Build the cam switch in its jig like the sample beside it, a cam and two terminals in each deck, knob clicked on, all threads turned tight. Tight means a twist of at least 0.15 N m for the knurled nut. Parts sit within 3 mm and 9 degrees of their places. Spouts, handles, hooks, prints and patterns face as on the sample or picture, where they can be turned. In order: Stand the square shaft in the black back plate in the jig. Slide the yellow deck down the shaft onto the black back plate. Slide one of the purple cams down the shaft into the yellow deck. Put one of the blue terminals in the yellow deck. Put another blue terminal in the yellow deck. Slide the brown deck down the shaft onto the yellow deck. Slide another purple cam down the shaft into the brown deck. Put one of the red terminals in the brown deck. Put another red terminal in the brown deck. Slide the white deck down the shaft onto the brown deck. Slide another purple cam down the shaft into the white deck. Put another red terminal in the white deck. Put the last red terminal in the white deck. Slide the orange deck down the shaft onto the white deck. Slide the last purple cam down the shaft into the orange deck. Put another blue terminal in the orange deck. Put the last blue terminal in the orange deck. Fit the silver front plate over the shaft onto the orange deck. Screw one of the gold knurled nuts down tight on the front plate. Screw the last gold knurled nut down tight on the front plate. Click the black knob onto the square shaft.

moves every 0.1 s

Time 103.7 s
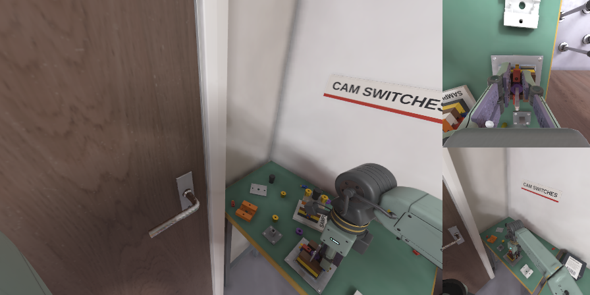C533 R566619304504600495423500436018e594559222

hold
hold
R503494496500496500500
R506489491500490500540
R509488487501481501540
R511492485501473501540
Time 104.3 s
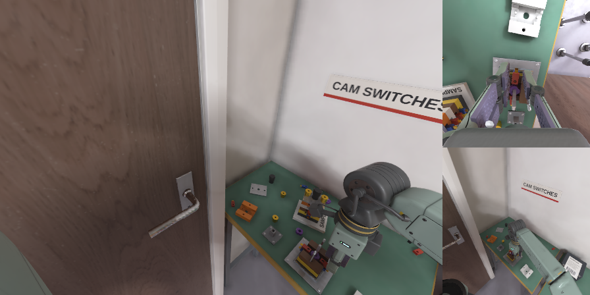C533 R568616301504600496433500426023e593560217

R512495484501469501540
R512497483500467501540
R512499482500466501540e493510476
R512501482500466501500e489500475
R512503482500466501500e490506476
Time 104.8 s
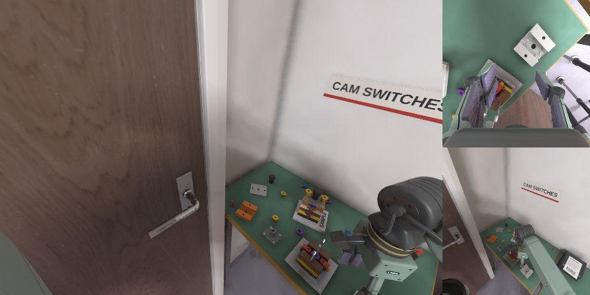C533 R574614293503600500480500402062e589566204

R512505483500466501500e493517480
R511508484500466501500e492512482
R510511485499467501500e490500482
R508513488499470501500
R507514491499476501500
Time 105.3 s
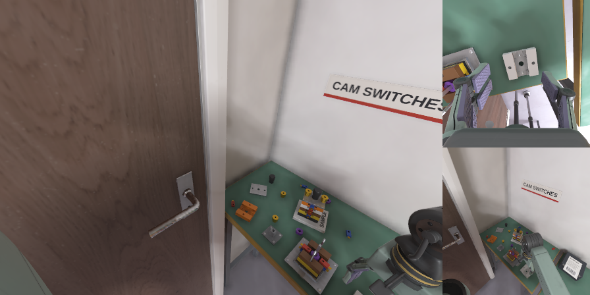C533 R580619284501600501544500410080e585570194

R504514495500484501500
R502513497500491500500
R500509498
hold
R500500500500500500500
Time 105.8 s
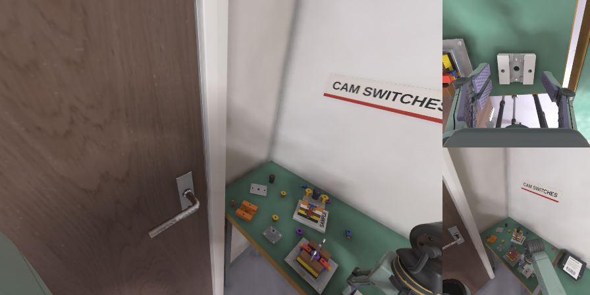C533 R581624282500600500558500418080e585575192

hold
hold
R500508500
R500515500
R500518500
R500514500
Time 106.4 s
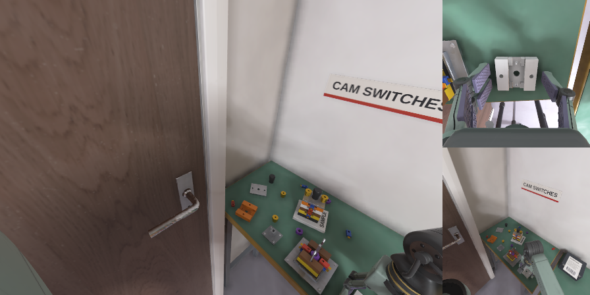C533 R581630282500600500558500418080e585577192

R500508500
hold
hold
R499500500500499500476
hold
R500500500
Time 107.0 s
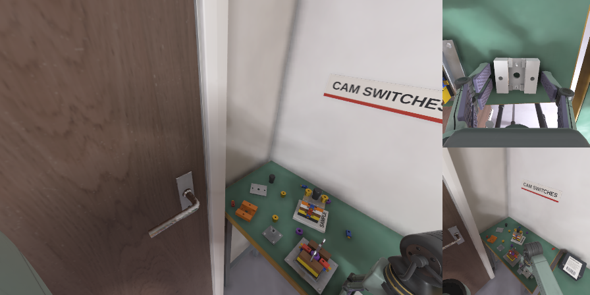C533 R581631282500600500558500419075e585578192

hold
hold
hold
hold
hold
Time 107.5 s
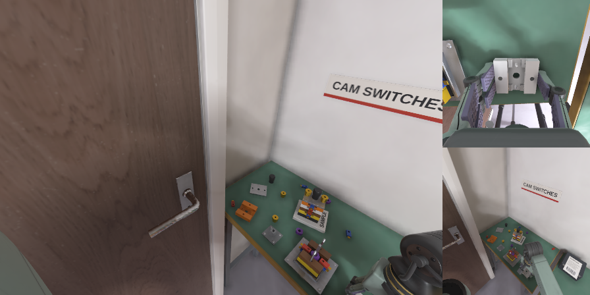C533 R581631282500600500559500419063e585578192

hold
hold
R499490501500504500504
R498479503500508500500
R495472507500517500500
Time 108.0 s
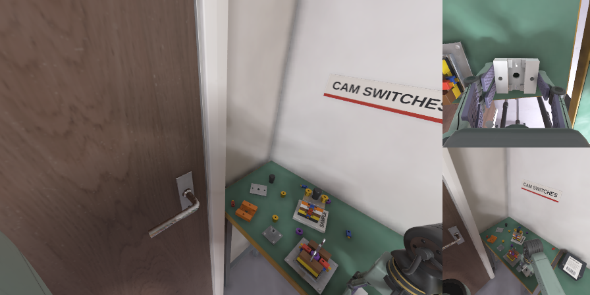C533 R581625283500600500551500414063e585576193

R492470511500527500500
R490471514500532500500
R488473517500535500500
R487476519500535501500
R486478520500534501500
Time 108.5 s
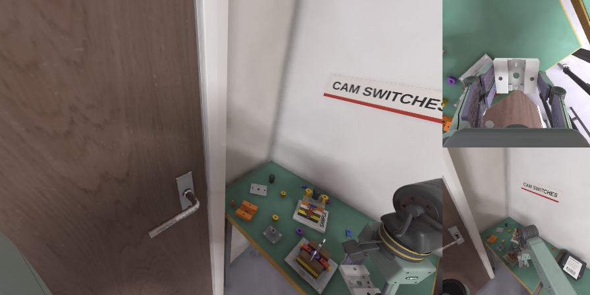C533 R575611291500600500494500400063e587561201

R484479521500535500500
R483481522501535500500
R483484524501535500500e501476525
R483488524501533500500e506489529
R483495523500529500500e511502531
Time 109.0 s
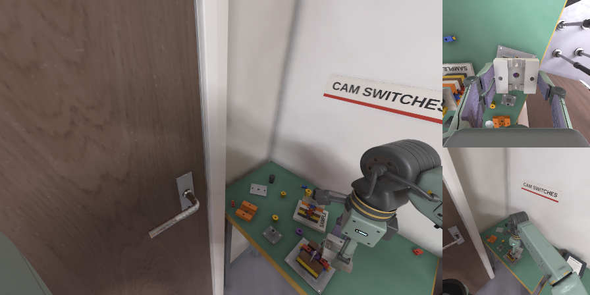C533 R566603303501600500438501422063e588548215

R483501522500524500500e510504529
R488508516500515501500
R494511509500507500500
R498508503
R499504500501501500500
